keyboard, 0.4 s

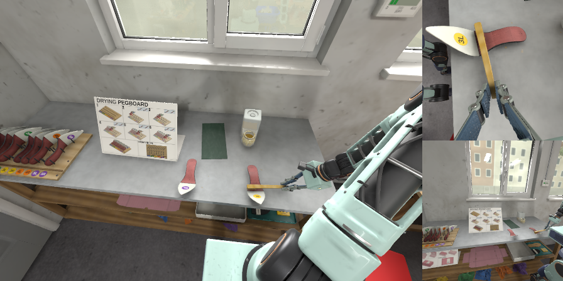R 338 719 358, -40 90 17, 1 -18 98, 13. Base. Head 6 49. Camera 761, 0 75 66, 100 0 0

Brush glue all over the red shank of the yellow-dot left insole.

> d19 f2 s1 x4
